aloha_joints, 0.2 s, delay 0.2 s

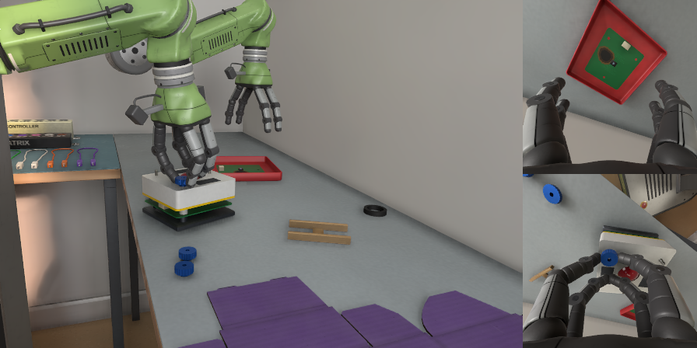R joints -38 -19 39 86 147 117 23, 368 63 91, 8 19 -98, -93 38 0, 19, tips 19 -18 146, 18 18 146, -18 4 146, -18 -7 146. L joints 42 -4 28 90 63 -151 -11, 367 453 127, 0 0 -100, -85 53 0, 126, tips 18 73 147, 18 -73 147, -18 -73 147, -18 73 147. Torso joints 768. Base. Camera 632 -545 270, -22 94 -26, 97 24 4
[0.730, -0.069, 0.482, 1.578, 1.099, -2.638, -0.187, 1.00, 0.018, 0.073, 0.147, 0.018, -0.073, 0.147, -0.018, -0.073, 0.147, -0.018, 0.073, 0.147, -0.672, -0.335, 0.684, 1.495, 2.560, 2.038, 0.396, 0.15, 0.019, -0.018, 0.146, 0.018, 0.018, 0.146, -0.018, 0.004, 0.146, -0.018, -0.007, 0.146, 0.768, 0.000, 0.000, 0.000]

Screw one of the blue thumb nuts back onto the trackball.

[0.730, -0.068, 0.482, 1.578, 1.099, -2.638, -0.188, 1.00, 0.018, 0.073, 0.147, 0.018, -0.072, 0.147, -0.018, -0.072, 0.147, -0.018, 0.073, 0.147, -0.771, -0.286, 0.601, 1.545, 2.323, 2.078, 1.410, 0.04, 0.019, -0.008, 0.142, 0.018, 0.004, 0.141, -0.018, -0.009, 0.139, -0.018, 0.007, 0.139, 0.768, 0.000, 0.000, 0.000]
